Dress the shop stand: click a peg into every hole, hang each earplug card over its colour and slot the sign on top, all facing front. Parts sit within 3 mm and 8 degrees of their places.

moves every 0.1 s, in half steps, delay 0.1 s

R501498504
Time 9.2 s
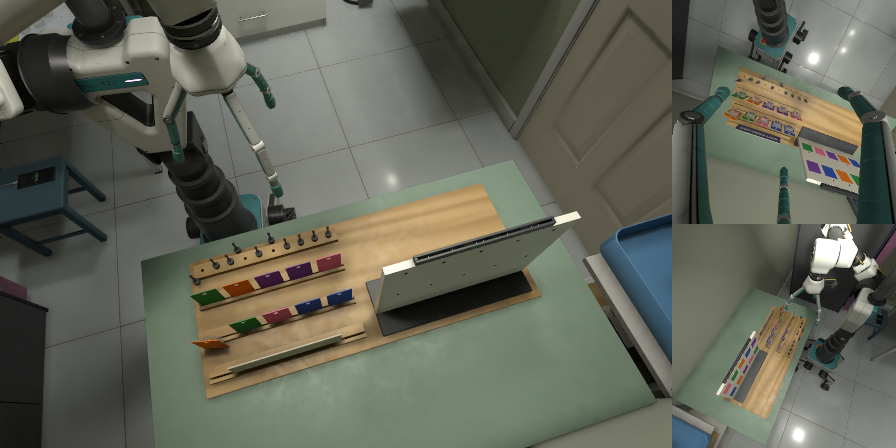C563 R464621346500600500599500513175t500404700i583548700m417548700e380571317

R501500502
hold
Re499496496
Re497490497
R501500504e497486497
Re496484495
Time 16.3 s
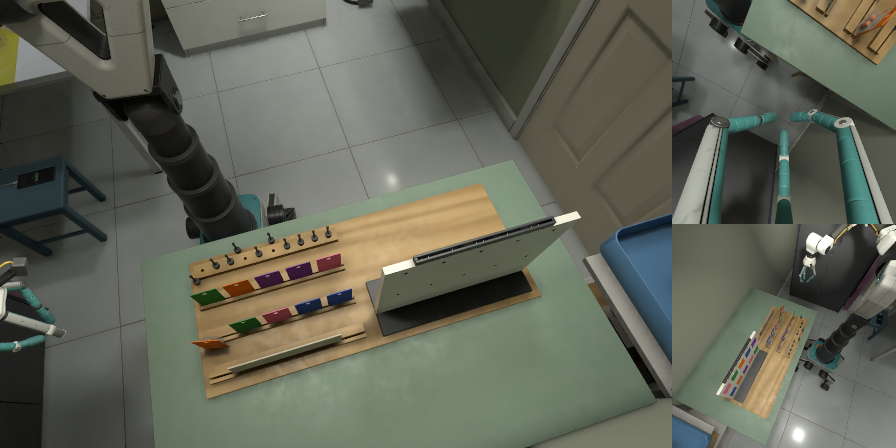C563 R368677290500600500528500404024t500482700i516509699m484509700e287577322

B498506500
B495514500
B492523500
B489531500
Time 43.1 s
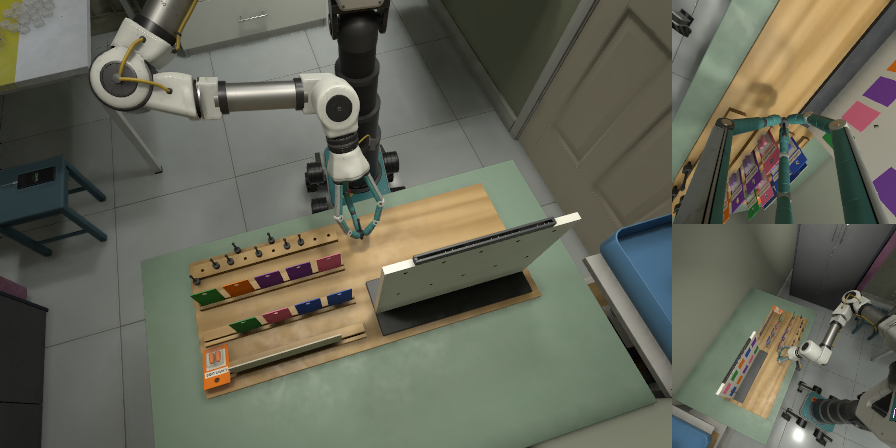C563 R515698347518583448533445423010t500489699i510506699m489506699e414630387

R603486499452504482500e574572504
R603488499452504482500e579568504
R603488499454504481500e583562504
R601490500455504483500e588560507
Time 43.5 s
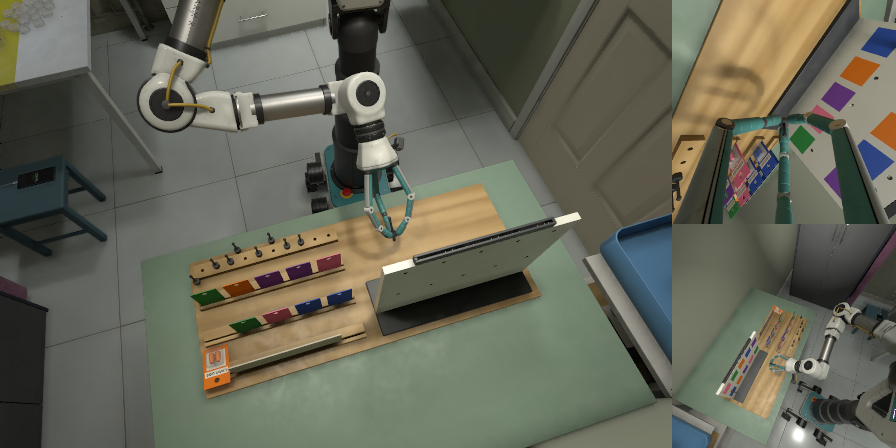C563 R532695345524564427525424440010t500489699i510506699m489506699e428642387

R603488499453504484500e592556510
R602490497453504484500e597552512
R602488497452504482500e601546513
R602490497455502483500e602540514
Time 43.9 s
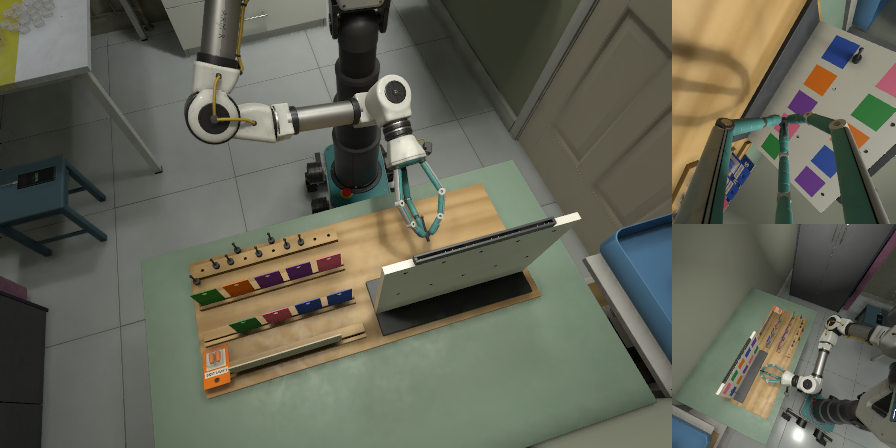C563 R549692343527541413515409462010t500489699i510506699m489506699e445651389

R599490496455502483500e604532514
R590492495460502485500e598526516
R579494493465502486500e587518516
R557494482470502488500e567508508
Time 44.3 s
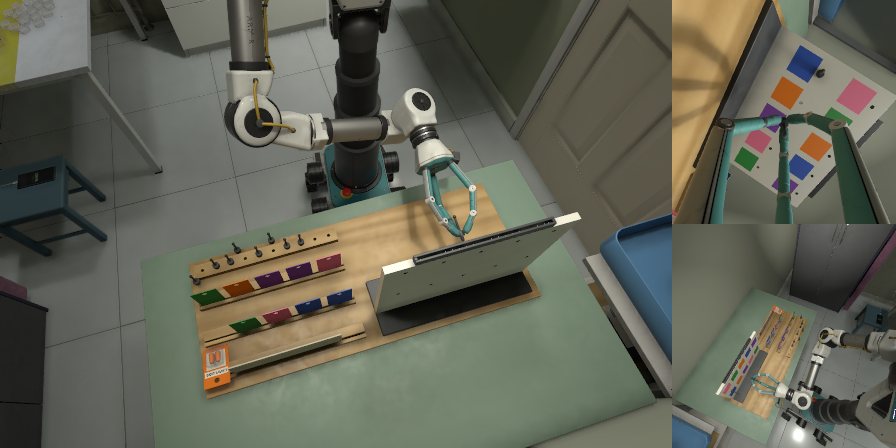C563 R565689342528515405505401486010t500489699i510506699m489506699e463657392

R538498470476502492500
R521500466485500495500
R514498469492500497500
R507498480
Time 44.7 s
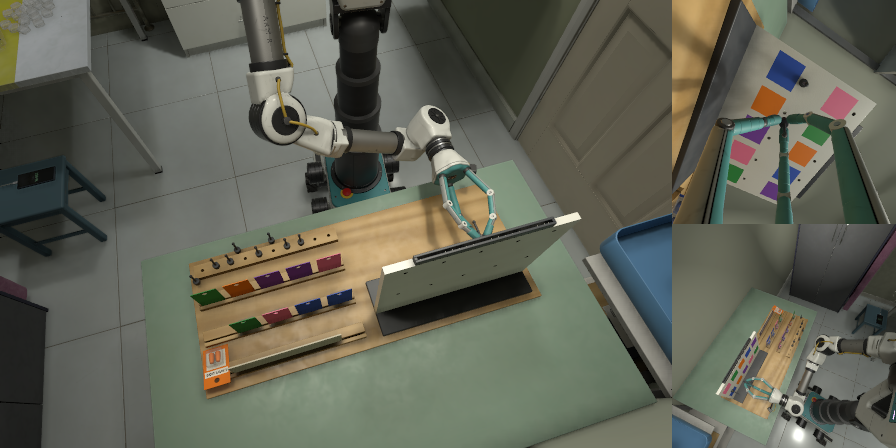C563 R572688337527501404500400499010t500489699i510506699m489506699e470657392

hold
Ri487491494m514492494
R501498502
hold
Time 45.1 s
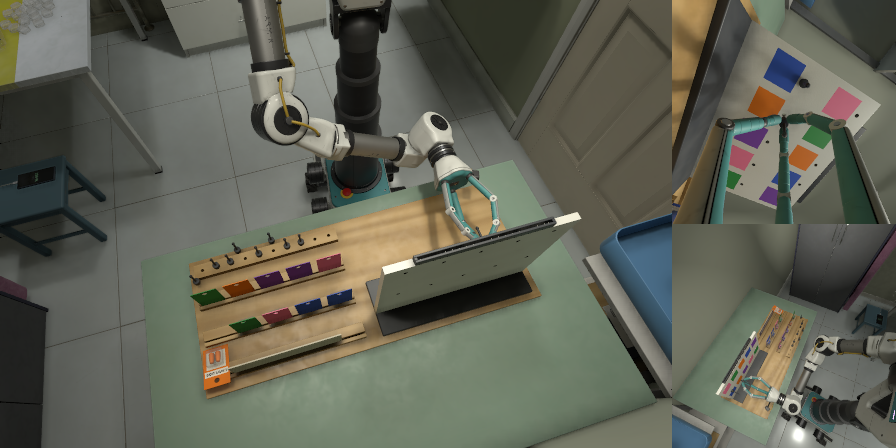C563 R572688335527500404500400500010t500489699i510505699m490506699e470657392

R501498502
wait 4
R503498497
R505498490498498501500
R507498484
